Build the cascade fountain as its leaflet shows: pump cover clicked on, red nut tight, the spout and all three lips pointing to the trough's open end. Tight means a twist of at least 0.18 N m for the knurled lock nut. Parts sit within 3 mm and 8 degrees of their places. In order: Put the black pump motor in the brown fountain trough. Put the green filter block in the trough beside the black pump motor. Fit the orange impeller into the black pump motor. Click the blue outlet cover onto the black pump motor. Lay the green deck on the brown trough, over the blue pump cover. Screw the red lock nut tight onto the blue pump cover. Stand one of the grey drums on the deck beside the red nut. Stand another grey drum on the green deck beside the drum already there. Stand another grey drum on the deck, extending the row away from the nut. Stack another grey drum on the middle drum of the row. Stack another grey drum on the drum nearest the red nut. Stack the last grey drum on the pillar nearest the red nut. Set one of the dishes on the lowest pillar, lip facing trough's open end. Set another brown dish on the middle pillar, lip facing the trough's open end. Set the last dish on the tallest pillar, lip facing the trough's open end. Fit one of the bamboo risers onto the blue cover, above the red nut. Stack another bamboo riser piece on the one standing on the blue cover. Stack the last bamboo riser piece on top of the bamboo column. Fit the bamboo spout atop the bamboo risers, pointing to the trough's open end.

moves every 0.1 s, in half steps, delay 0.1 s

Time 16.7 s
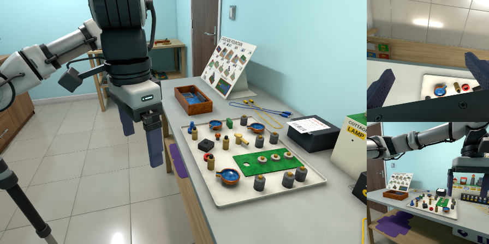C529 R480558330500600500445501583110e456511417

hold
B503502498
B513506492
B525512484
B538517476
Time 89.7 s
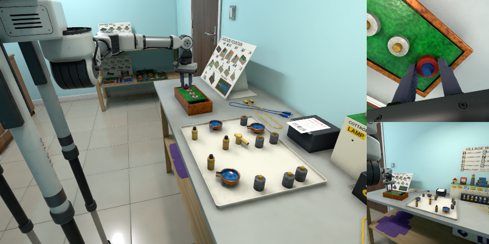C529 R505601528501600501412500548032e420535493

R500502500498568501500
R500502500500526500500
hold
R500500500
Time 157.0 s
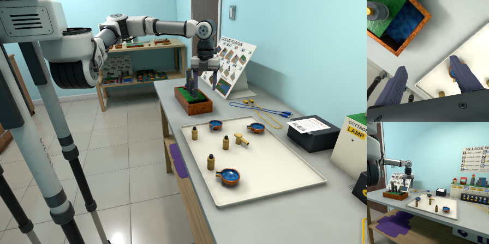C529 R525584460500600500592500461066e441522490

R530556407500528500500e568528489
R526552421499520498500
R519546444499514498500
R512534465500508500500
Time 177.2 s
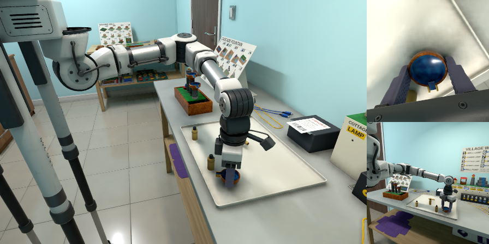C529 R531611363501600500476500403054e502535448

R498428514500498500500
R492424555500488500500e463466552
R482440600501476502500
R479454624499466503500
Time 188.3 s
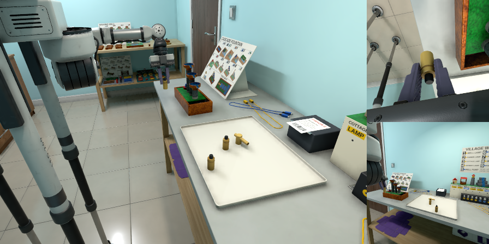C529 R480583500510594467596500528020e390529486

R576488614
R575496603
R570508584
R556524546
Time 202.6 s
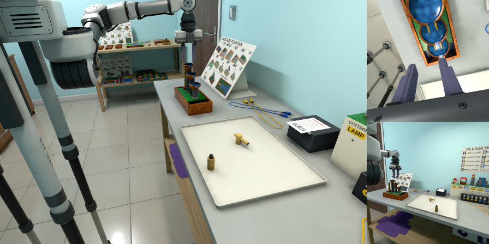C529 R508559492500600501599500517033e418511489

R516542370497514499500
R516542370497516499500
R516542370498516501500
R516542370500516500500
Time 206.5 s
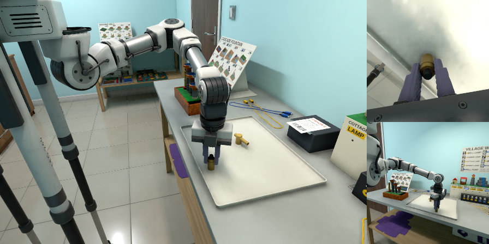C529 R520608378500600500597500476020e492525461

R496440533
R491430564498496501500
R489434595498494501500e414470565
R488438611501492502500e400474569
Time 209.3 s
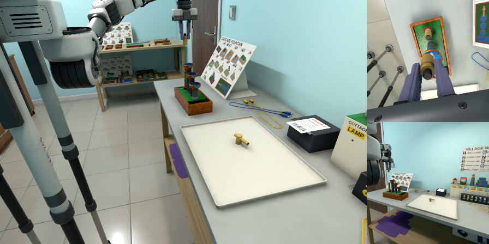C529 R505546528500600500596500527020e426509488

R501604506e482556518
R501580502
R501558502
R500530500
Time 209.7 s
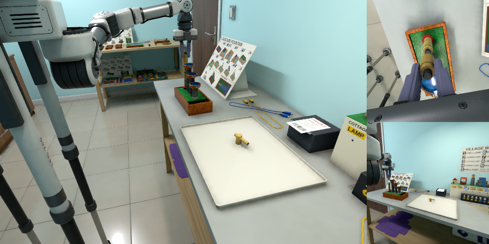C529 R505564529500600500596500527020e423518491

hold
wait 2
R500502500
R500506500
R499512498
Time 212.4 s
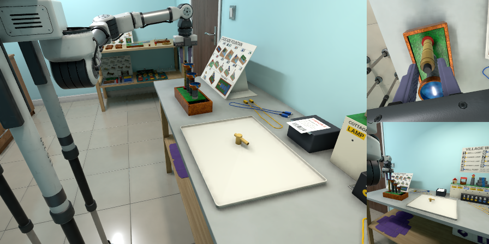C529 R505565528500600500596500527033e422520491

R526426434500542500500
R536470406500556500500
R545512391498566501500
R546536386498574501500
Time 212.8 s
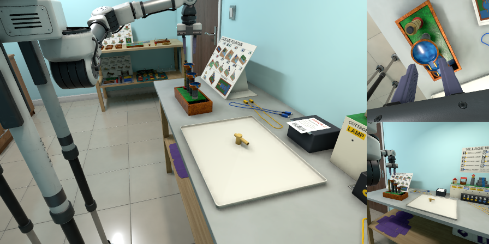C529 R511554512500600501600500494033e424513490

R546546386498580501500
R545548387497584499500
R544548389497588499500
R545548391499592498500
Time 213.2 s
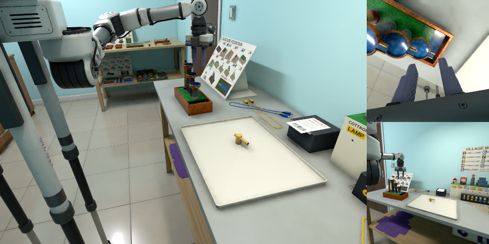C529 R520563488500600500579500438033e429517491

R544548389500594500500
R544546389500594500500e565536497
R544546389498592501500
R544546389497592499500
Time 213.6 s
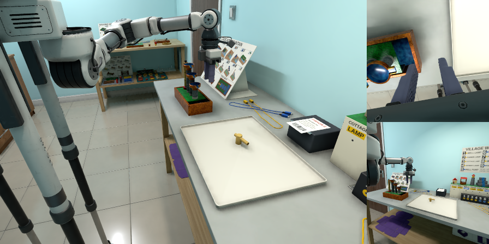C529 R530575461500600500513500401033e444526490

R546546389499590498500
R546548389500588500500
R546548389500584500500
R544548389498576501500
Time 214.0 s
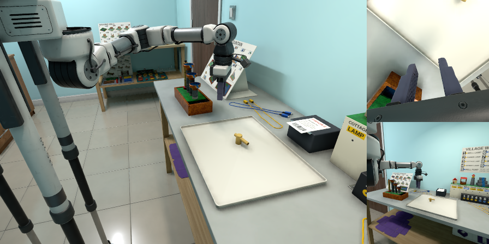C529 R539585437500600500450500413033e462532485

R541546393497568499500
R540546400499556498500
R535544416499544498500
R525540438500530500500
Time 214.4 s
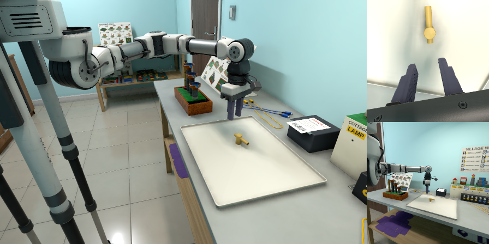C529 R547595416500600500418500442033e478536476

R515532462500518500500
R506516481
hold
hold
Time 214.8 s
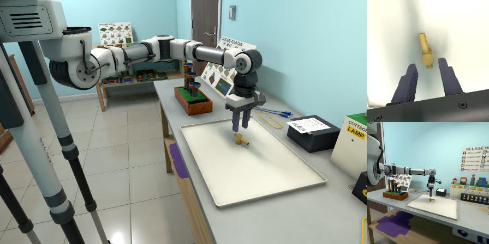C529 R549599411500600500414500449033e482538472

hold
R501516502
R499534503e498524501
R499544503
R498544501
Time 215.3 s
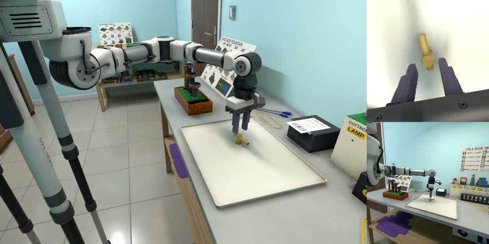C529 R549602411500600500414500449033e482541472

R500534500
R500524500
R501512502
hold
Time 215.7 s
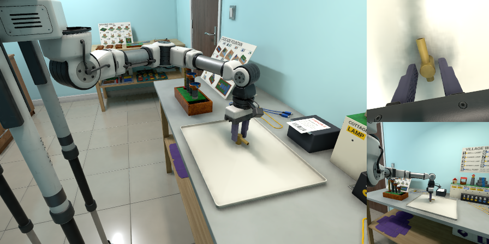C529 R549610411500600500414500449033e482545472

R500500500
R500500500500500500467
hold
hold
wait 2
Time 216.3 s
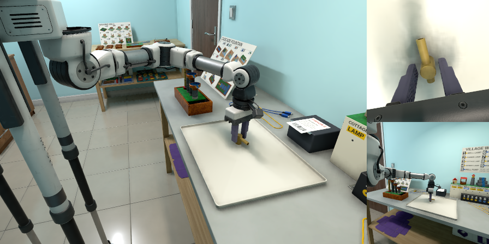C529 R549610411500600500414500449024e482545472

hold
hold
hold
R494472514500502500500
R485444537
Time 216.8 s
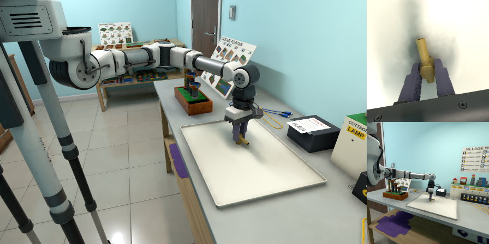C529 R549608412500600500414500449020e481544473

R473432567500502500500
R464436589500504500500
R459440603498506501500
R458442605498506501500e417480543
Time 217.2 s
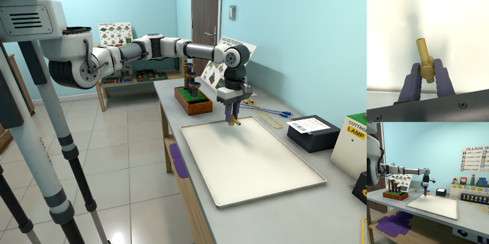C529 R542594430501600500412500452020e467536482

R458444605501506502500
R458446605501506502500
R459446607500508500500
R457444608500508500500
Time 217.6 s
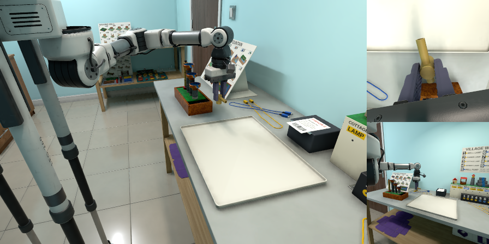C529 R534584450500600500410500456020e454533488

R457444608500508500500
R456444606501508502500
R459446607501508502500
R459446607500508500500e446458500
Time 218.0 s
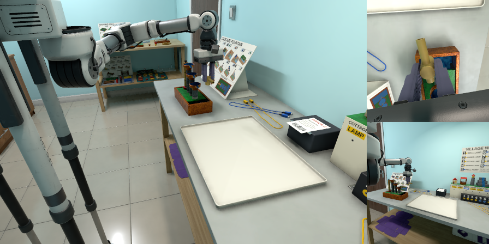C529 R525571476500600500407500462020e436527492

R457444608500508500500e449454496
R456444606502508499500
R456444606502508499500
R457446608501506502500e477454489
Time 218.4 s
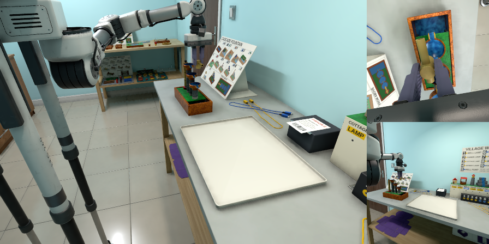C529 R516559499501600500405501468020e427519491

R457448608501506502500e485452487
R459454607502506499500e494470492
R462478599
R467504583500502500500
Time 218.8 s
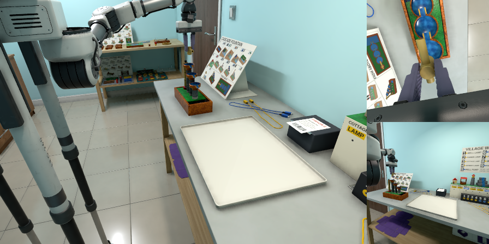C529 R507550521501600499404501472020e425513490

R479528553501502502500
R490538525
R497528508
hold
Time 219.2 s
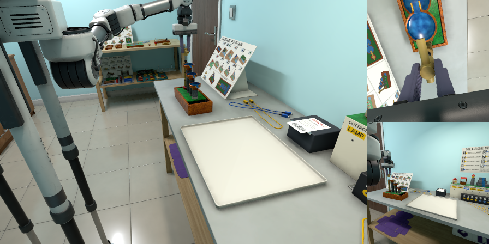C529 R504556529500600500404500472020e424516490

hold
hold
R501510497
R500520496
R499522498
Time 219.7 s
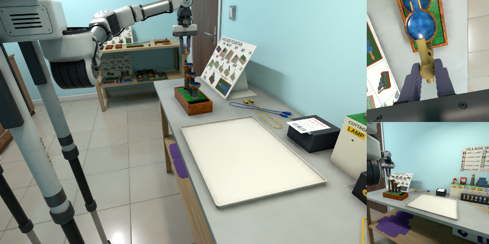C529 R505557529500600500404500472020e424517491

R500516500
R500514500
R500514500
R500518500
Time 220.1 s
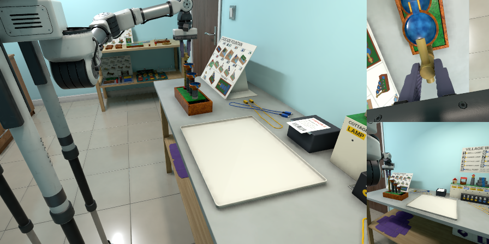C529 R505560528500600500404500472020e423518491

R500522500
hold
hold
hold
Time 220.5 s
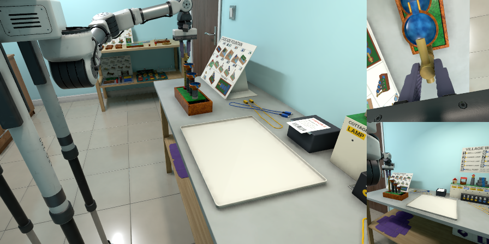C529 R505560528500600501404501472020e423518491

R501518502
R501514502
R500512500
R501510497
R499510498
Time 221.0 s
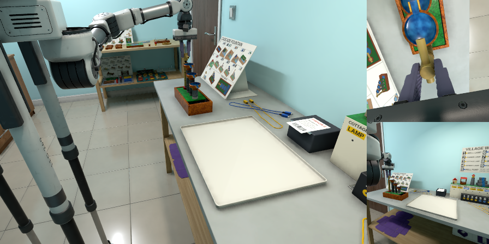C529 R505560528500600501404500472020e423518491

R497508499
R497508504
hold
R502508504
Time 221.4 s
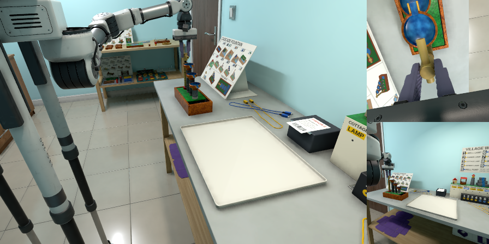C529 R504560528500600500404500472020e423518491

hold
R503508501
R504508500
R504508498
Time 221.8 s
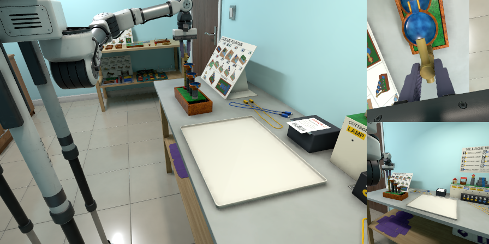C529 R505560528500600500404500472020e424518491

R501508497
R501508497
R499508498
R499508498
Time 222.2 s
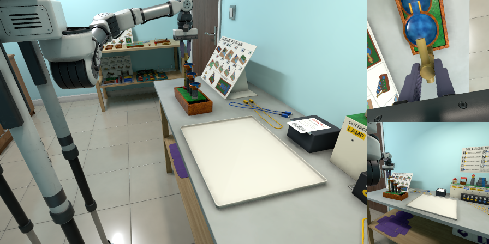C529 R505560528500600500404500472020e423518491

R499508498
R497508499
R496508500
R496508502
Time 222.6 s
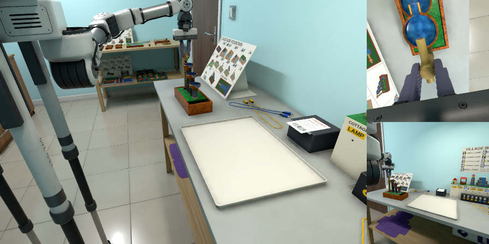C529 R505560528500600500404500472020e423518491

R499508503
R499508503
R499508503
R499508503
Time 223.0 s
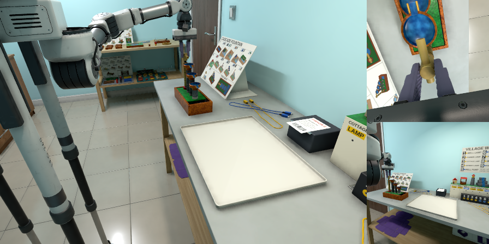C529 R504560528500600500404500472020e422518491

R500508504
hold
R502508504
R503508501
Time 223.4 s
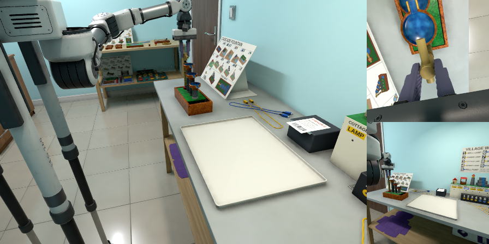C529 R504560529500600500404500472020e423518491

R503508501
R503508501
R504508503
hold
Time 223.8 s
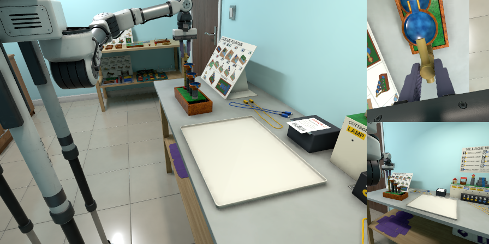C529 R504560529500600500404500472020e423518491

R502508499
R504508498
R504508498
R504508498
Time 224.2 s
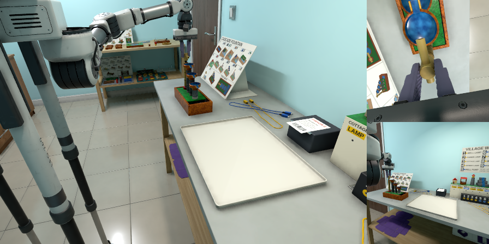C529 R505560529500600500404500472020e424518491

R501508497
R501508497
R501508497
R501508497
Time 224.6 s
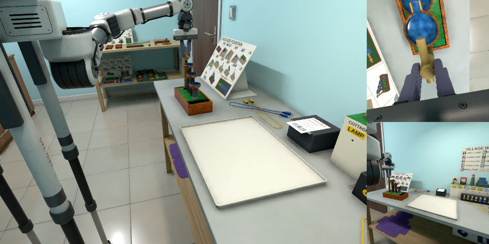C529 R505560528500600500404500472020e424518491

R501508497
R499508498
R497508499
hold
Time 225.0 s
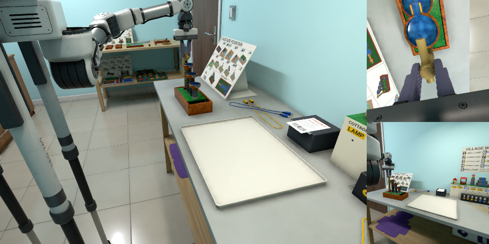C529 R505560527500600500404500472020e423518491

R497508499
hold
R496508502
hold
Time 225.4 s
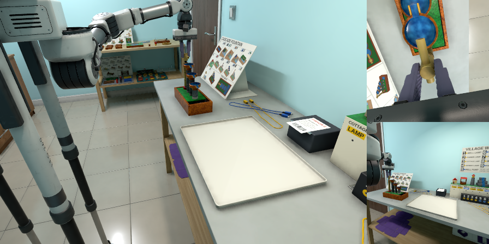C529 R505560527500600500404500472020e423518491

R498508501
R498508501
hold
R498508501
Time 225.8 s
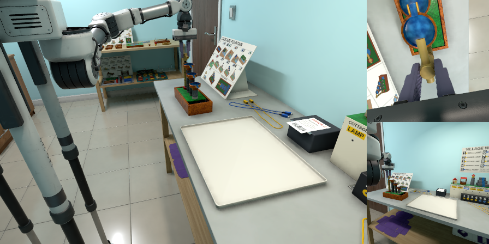C529 R504560528500600500404500472020e422518491

R499508503
R499508503
R500508504
hold
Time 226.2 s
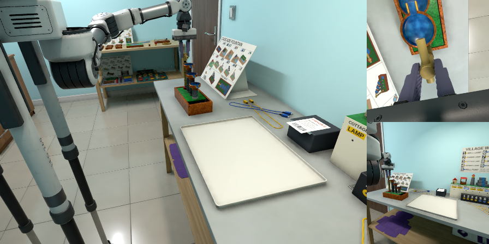C529 R504560528500600500404500472020e422518491

R501508502
R501508502
R504508503
R502508504
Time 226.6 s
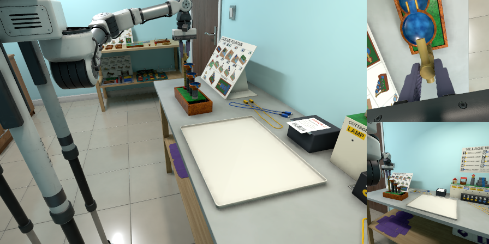C529 R504560529500600500404500472020e423518491

R502508504
R502508504
R503508501
R504508498
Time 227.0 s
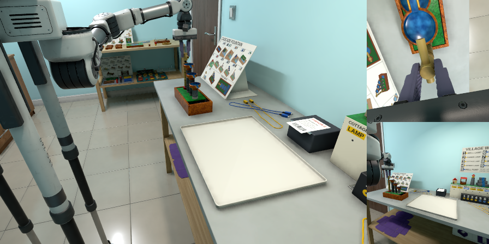C529 R504560529500600500404500472020e423518491

hold
R503508501
R503508501
R504508500
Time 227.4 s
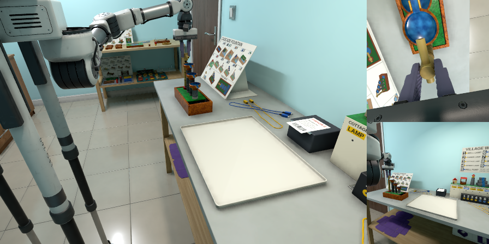C529 R505560529500600500404500472020e424518491

R504508498
R503508496
hold
hold
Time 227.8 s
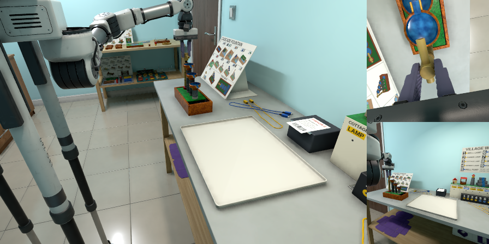C529 R505560528500600500404500472020e424518491

R501508497
hold
R501508497
R499508498
R497508499
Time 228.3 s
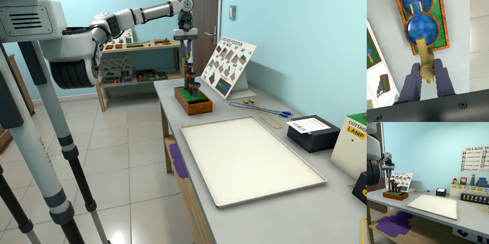C529 R505560528500600500404500472020e424518491

R497508499
hold
R497508499
hold
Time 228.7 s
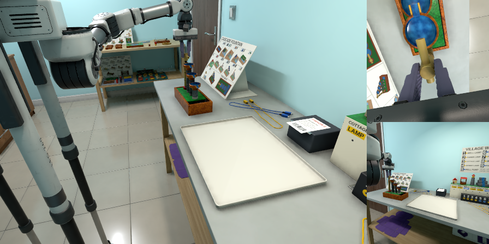C529 R505560527500600500404500472020e423518491

R496508502
hold
R499508503
R500508504
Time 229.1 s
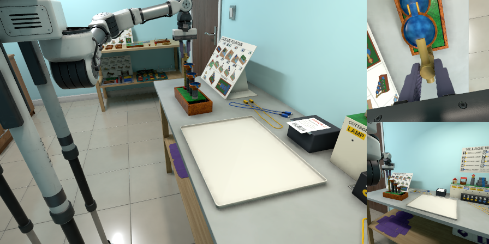C529 R504560528500600500404500472020e422518491

hold
hold
R501508502
R504508503
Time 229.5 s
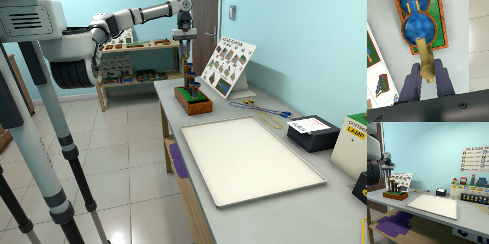C529 R504560528500600500404500472020e423518491

hold
R502508499500502500500
R499508498500504500500
R498508501500500500500
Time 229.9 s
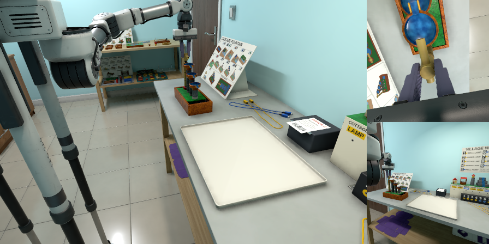C529 R505560528500600501404500474020e423518491

R499508503498494501500
R501508502498492501500
R502508499500498500500
R502508499500506500500
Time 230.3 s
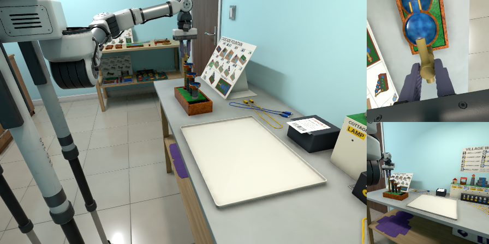C529 R505560528500600500404500470020e423518491

R498508501
hold
R500508500498496501500
R500508500498494501500
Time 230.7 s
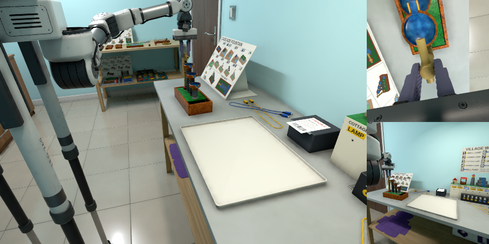C529 R504560528500600500404500472020e423518491

hold
R499508503500504500500
R501508502500506500500
R498508501
